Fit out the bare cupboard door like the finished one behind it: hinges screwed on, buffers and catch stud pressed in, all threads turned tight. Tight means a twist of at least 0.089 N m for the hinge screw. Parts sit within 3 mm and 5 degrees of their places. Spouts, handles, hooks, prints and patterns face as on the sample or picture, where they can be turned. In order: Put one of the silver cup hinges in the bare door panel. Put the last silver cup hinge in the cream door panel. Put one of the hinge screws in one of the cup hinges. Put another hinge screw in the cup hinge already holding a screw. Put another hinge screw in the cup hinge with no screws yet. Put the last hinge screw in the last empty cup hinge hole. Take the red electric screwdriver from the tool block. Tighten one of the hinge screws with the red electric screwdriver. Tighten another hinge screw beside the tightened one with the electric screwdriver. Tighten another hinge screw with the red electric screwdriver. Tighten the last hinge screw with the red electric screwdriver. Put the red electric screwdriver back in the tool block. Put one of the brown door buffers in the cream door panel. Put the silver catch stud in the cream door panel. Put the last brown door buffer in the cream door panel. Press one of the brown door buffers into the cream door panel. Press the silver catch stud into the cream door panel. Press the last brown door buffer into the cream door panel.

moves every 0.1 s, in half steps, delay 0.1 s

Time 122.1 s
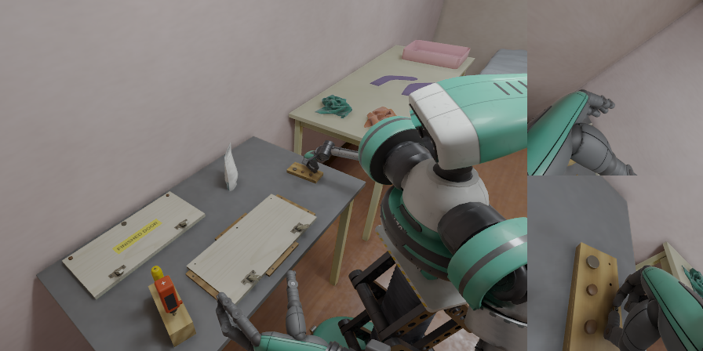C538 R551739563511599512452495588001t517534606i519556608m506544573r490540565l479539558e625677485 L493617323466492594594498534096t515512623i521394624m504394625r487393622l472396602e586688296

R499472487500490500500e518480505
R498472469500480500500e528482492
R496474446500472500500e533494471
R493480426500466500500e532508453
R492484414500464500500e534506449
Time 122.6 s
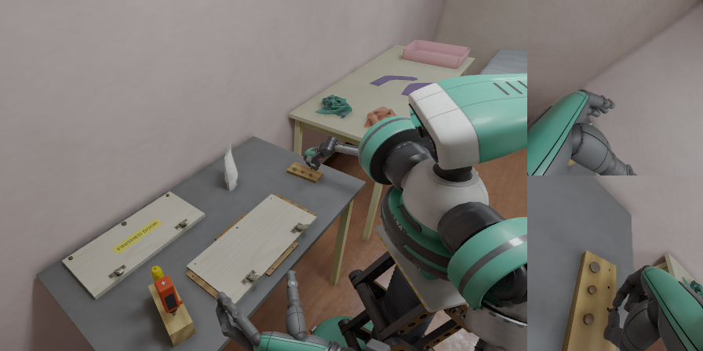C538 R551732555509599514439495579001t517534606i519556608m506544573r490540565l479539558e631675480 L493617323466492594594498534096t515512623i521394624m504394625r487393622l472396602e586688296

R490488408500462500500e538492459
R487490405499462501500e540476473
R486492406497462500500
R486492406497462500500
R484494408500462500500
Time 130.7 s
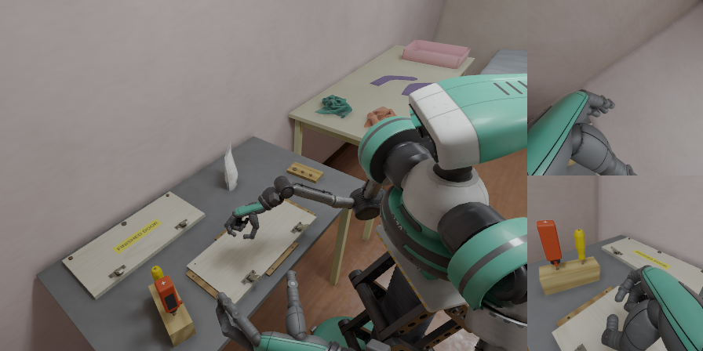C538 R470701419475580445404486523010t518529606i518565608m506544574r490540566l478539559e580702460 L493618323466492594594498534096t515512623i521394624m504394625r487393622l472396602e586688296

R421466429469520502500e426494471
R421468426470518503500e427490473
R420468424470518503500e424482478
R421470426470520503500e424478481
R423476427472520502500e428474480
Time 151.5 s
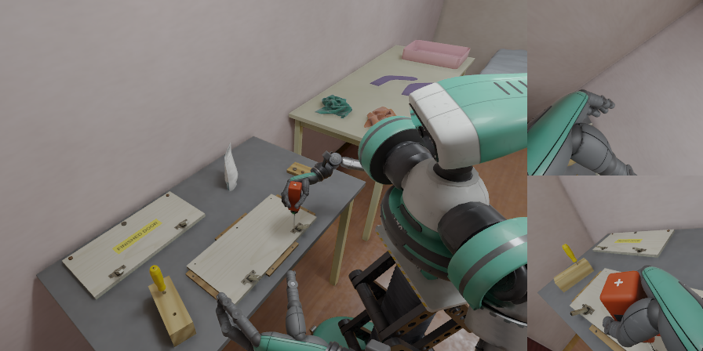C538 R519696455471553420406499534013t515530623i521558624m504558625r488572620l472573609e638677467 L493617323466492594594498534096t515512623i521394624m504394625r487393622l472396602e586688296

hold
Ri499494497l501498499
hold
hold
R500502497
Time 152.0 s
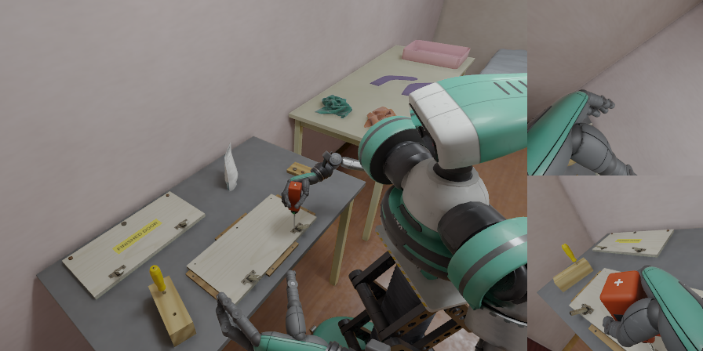C538 R519696455471553420406500534012t515530623i521557623m504558625r488572620l473572609e638677467 L493617323466492594594498534096t515512623i521394624m504394625r487393622l472396602e586688296

R499506496
hold
hold
hold
R497498500
hold
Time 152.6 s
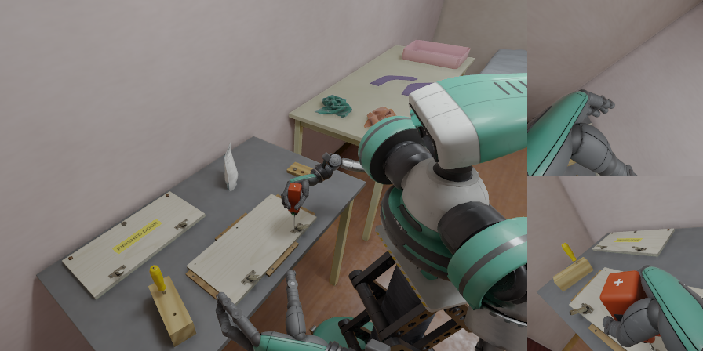C538 R519697455471553420406500534012t515530623i521557623m504558625r488572620l472572609e638678466 L493617323466492594594498534096t515512623i521394624m504394625r487393622l472396602e586688296

Ri500496499m500499499
R500498500
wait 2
R500500500
R500502500
R500504500
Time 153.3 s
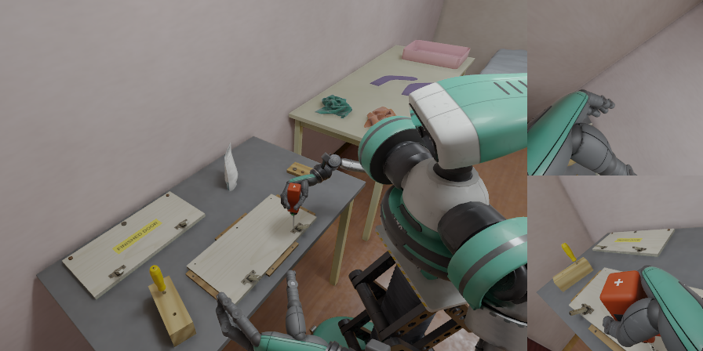C538 R518698455471553420406499534012t515530623i521558623m504558624r488572620l473572609e637678467 L493617323466492594594498534096t515512623i521394624m504394625r487393622l472396602e586688296

R500504500
R500506500
R500508500
R500510500
R501512501
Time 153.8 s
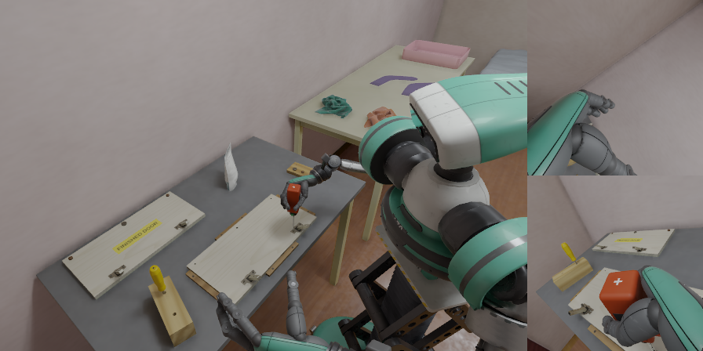C538 R518698455471553421406499534012t516531623i521558623m504558624r488572620l473572608e637678467 L494617323466492594594498534096t515512623i521394624m504394625r487393622l472396602e586688296

R501512501
hold
Rt500511497i500495499r499499500
Rt498512497m500498499
R500508500
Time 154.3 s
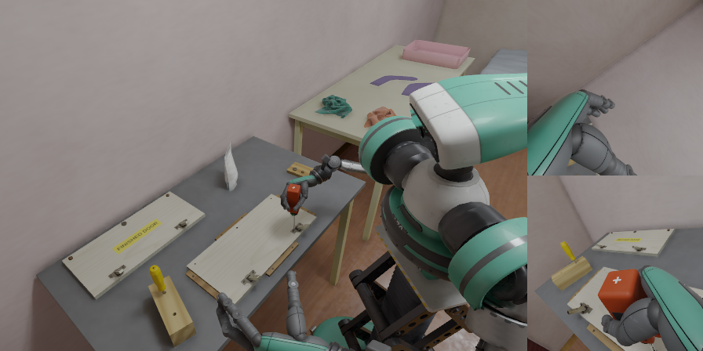C538 R518699455471554421406499534011t518531623i522558624m504557624r488572620l473572608e637678467 L494618323466492594594498534096t515512623i521394624m504394625r487393622l472396602e586688296

hold
R501510501
hold
hold
hold
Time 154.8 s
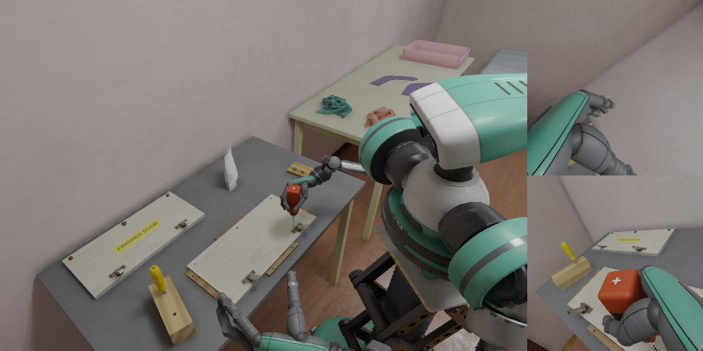C538 R518699454471553421406499534011t517531623i522558624m504557624r487572621l473572608e637678466 L494617323466492594594498534096t515512623i521394624m504394625r487393622l472396602e586688296

Rr501498500
R500508503
R500508503
Rt497512497r500498499
hold
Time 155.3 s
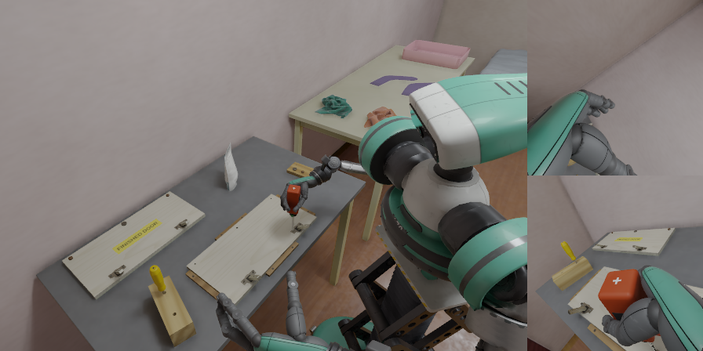C538 R518699454471553420406499533011t517531623i522558624m504557624r488572621l473573608e637678466 L493618323466492594594498534096t515512623i521394624m504394625r487393622l472396602e586688296

R503508503
R501510501
hold
hold
hold
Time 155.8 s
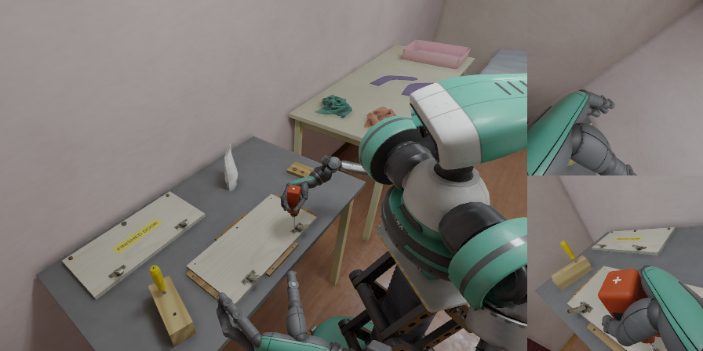C538 R518700454471553420406499534011t517531623i522558624m504557624r488572620l473572608e637678466 L494617323466492594594498534096t515512623i521394624m504394625r487393622l472396602e586688296

hold
R501508504
hold
R501508501
R501508501
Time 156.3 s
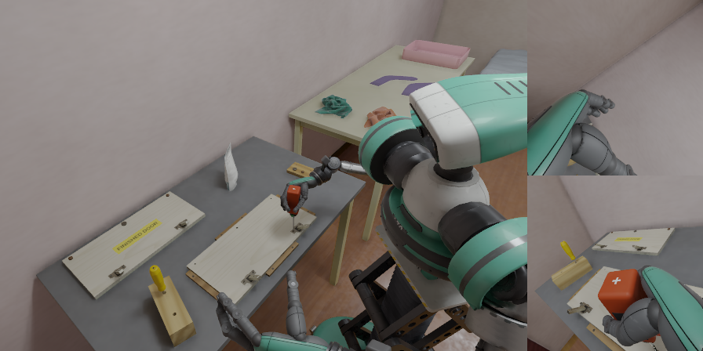C538 R518700454471553420406499534011t516531623i522558624m504557624r488572620l473572608e637678466 L494617323466492594594498534096t515512623i521394624m504394625r487393622l472396602e586688296

hold
R500508503
Rt496512497r500499500l499498500
R500510503
hold
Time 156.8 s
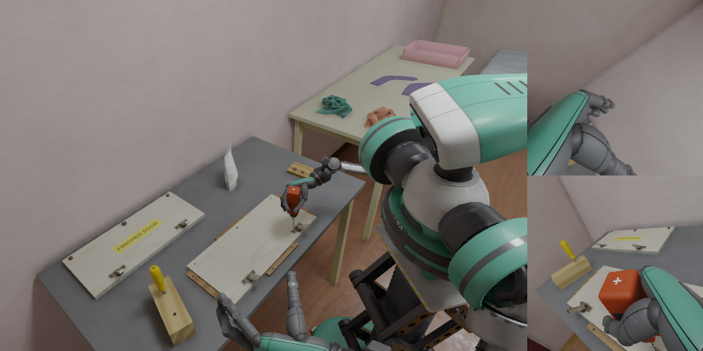C538 R518701454471553420406499534011t516531623i522558624m504557624r488572620l472572608e637679466 L493618323466492594594498534096t515512623i521394624m504394625r487393622l472396602e586688296

hold
hold
hold
R500506503
hold
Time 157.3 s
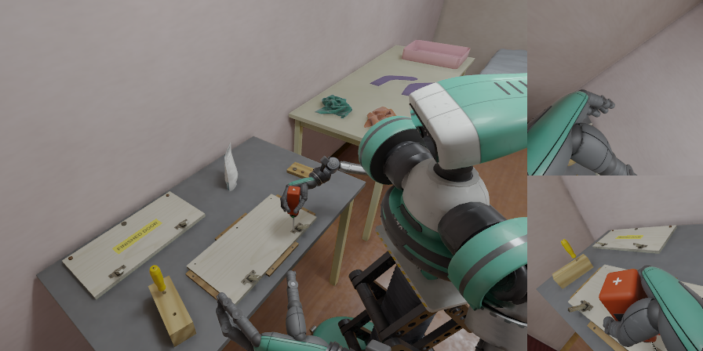C538 R518701454473553420405500532012t514530623i522558624m504556624r488572620l472572608e636679467 L493617323466492594594498534096t515512623i521394624m504394625r487393622l472396602e586688296

hold
R501508501
Rt500513496i499496499m500499499r500499501l500497500
hold
R500508503
Rt500513497i500496499r500498500
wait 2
R500504503499502501500
R501500501499500501500r500497499l499498500
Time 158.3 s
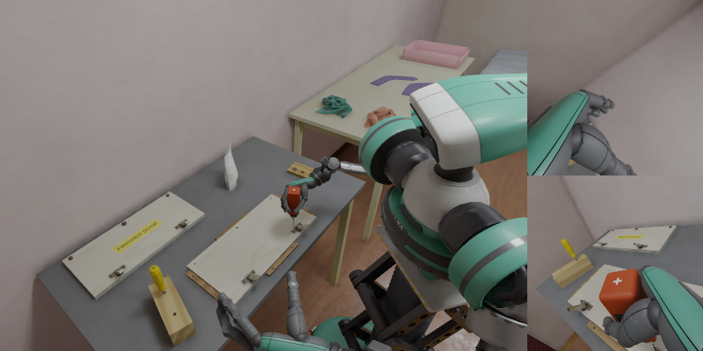C538 R518701454473553420405500532011t515530623i521557624m504556623r488571621l473572609e637679467 L494617323466492594594498534096t515512623i521394624m504394625r487393622l472396602e586688296

R501498501500496500500
R501498501500490500500
R503498500499486501500
R504496502500484500500
R503494500
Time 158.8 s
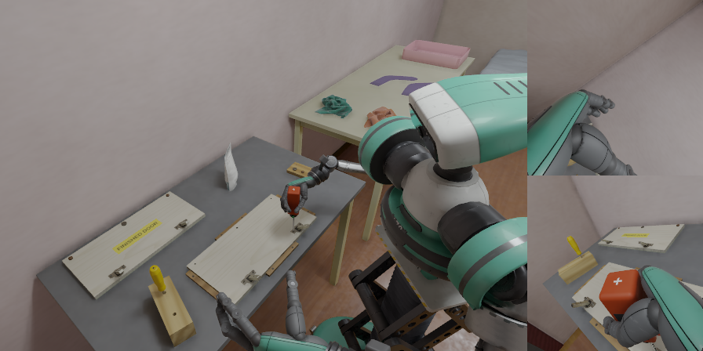C538 R519701454480552417403500524011t515530623i521557624m504556623r488570621l472572609e634679471 L493617323466492594594498534096t515512623i521394624m504394625r487393622l472396602e586688296

R501494499
R501490499501500501500
R501490501
R501492501
hold
